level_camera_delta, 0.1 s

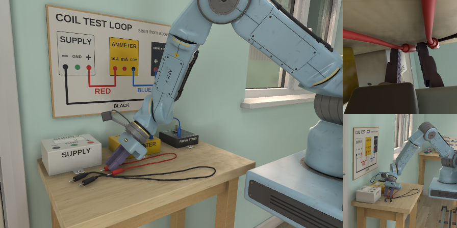R -151 249 581, -62 71 -33, 47 0 -88, 25. Camera 264, 1 19 98, 100 -4 0

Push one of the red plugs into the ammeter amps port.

R500500500500500500475
